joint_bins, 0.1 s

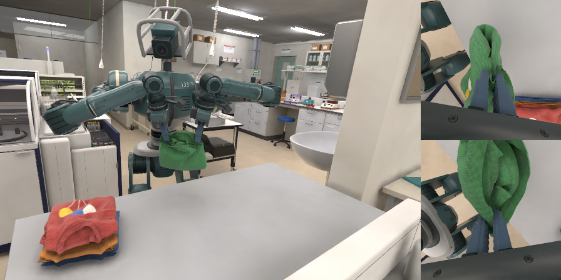R joints 74 32 -61 122 -77 99 20, 307 -52 1054, -21 27 -94, 91 -30 -29, 8. L joints 96 30 -83 111 -70 93 152, 353 56 1057, -19 -11 -98, 93 -35 -14, 8. Torso joints 414. Base. Camera 1150 -210 1292, -89 36 -27, 35 93 6

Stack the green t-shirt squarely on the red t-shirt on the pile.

135 130 123 126 135 127 117 10 130 131 130 133 130 125 140 12 126 128 128 128
